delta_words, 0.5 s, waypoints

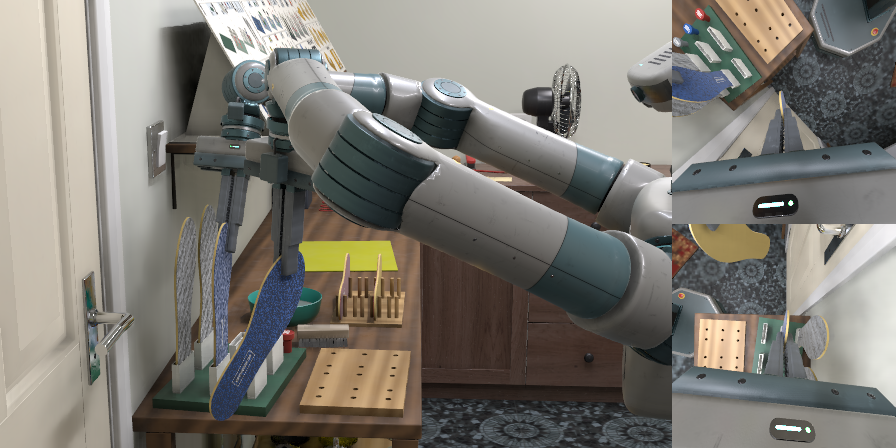R -174 385 1551, -13 93 -35, -98 -5 21, 4. L -72 364 1353, -7 100 5, 78 9 -62, 3. Base. Camera 1446, 0 22 98, 100 1 0

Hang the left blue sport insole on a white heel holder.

R right 2 down 16 away 1 tipaway 1 tipright 1 close 4 L right 0 tipaway 0 close 3 B500500500
